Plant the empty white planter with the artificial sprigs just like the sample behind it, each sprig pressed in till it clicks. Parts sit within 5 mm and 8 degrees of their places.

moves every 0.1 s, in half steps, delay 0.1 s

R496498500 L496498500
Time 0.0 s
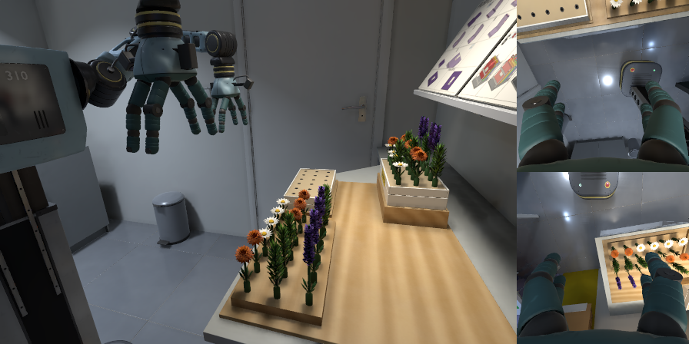C518 R467516351500600500546500589112t519434631i519566631m481566631r481434631e398454317 L474527451500600500454500411112t519566631i519434631m481434631r481566631e410460490

B502504501
B506513502
B511525504
L506504505 B516536507
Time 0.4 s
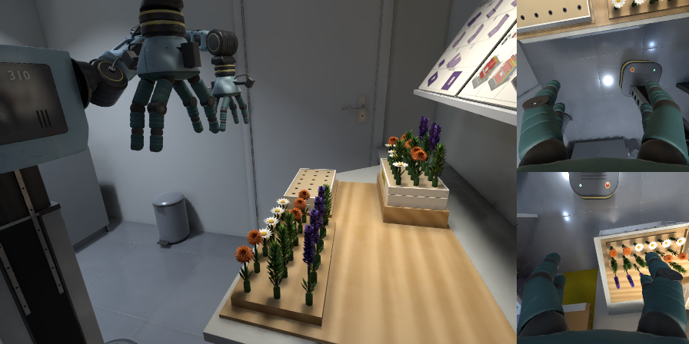C518 R469515353500600500545500589112t519434631i519566631m481566631r481434631e400454318 L476526453500600500455500411112t519566631i519434631m481434631r481566631e411460492

B521544509
B523549509
B523550509
R494498497 B521547509
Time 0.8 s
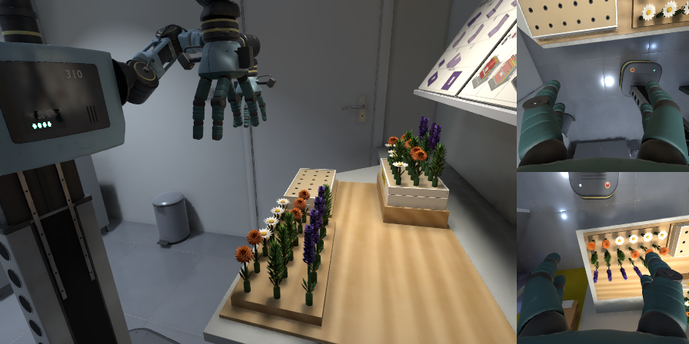C518 R488516370500600500543500590112t519434631i519566631m481566631r481434631e417454332 L493528471499600500457500410112t519566631i519434631m481434631r481566631e425460506

B518540508
B514531506
B509519503
R493498493
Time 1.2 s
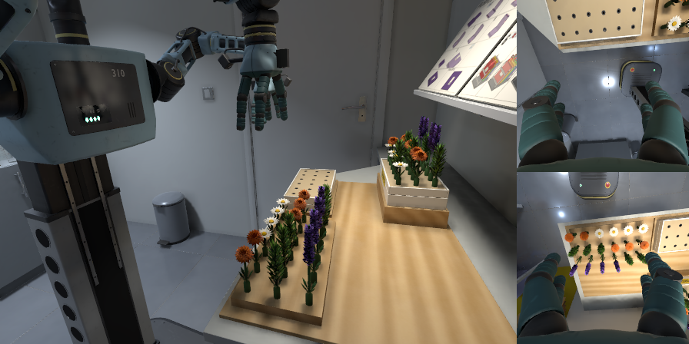C518 R502516385500600500541500591112t519434631i519566631m481566631r481434631e433454345 L505528485499600500459500409112t519566631i519434631m481434631r481566631e436460519

hold
hold
hold
hold
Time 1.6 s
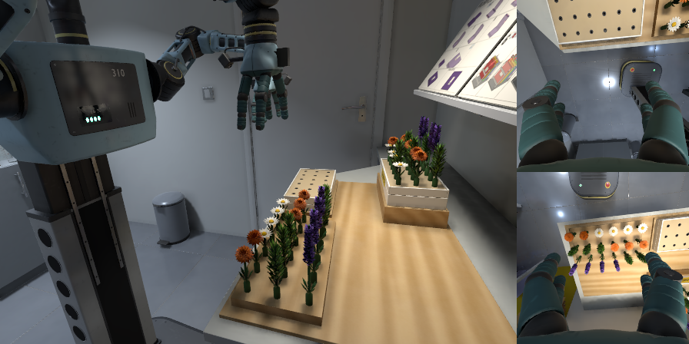C518 R501515383500600500541500591112t519434631i519566631m481566631r481434631e435454346 L504527484500600500459500409112t519566631i519434631m481434631r481566631e438460521

hold
hold
hold
hold
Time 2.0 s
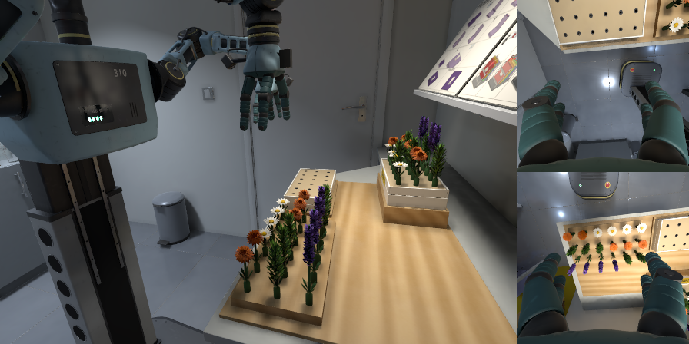C518 R502516385500600500541500591112t519434631i519566631m481566631r481434631e435454347 L505527485499600500459500409112t519566631i519434631m481434631r481566631e438460521

hold
hold
hold
L498500498500502500500
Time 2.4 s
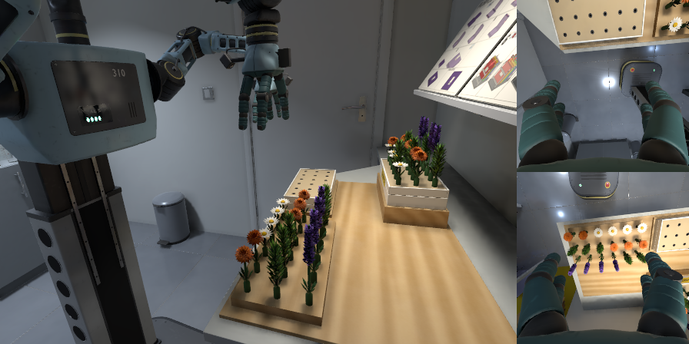C518 R502516384500600500541500591112t519434631i519566631m481566631r481434631e435454347 L505527485500600500459500409112t519566631i519434631m481434631r481566631e438460521

L497502493496510499500
L498510488492526501500e508530513
L501520480484546502500e517554523
L505530466478568501500e528576527
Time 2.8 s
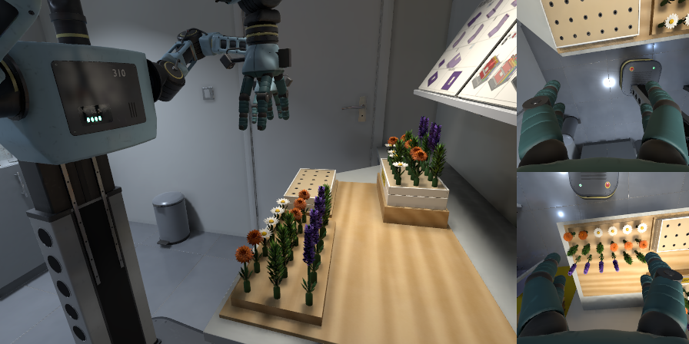C518 R502516384500600500541500591112t519434631i519566631m481566631r481434631e435454347 L505528484499600497451497413112t519566631i519434631m481434631r481566631e438462521

L508538449474590500500e543592525
L511542425470612496500e560608517
L515540401469634489500e581614502
L517532377468652483500e597608484
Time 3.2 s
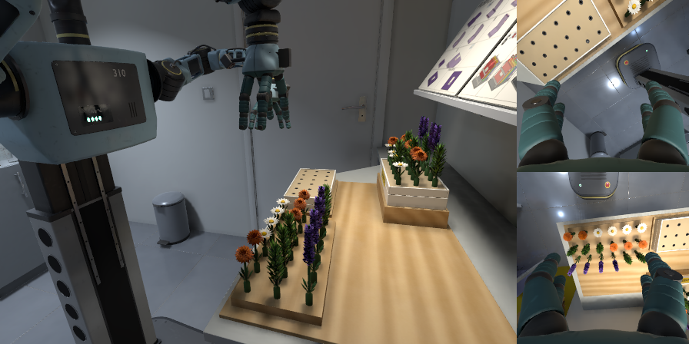C518 R502516385500600500541500591112t519434631i519566631m481566631r481434631e435454347 L507535475494598483414486450112t519566631i519434631m481434631r481566631e444476526

L515520359471666475500
Re502504502 L512506350476676470500e620570441
L509492350483678465500e622546425
L506478355492676462500e619518411
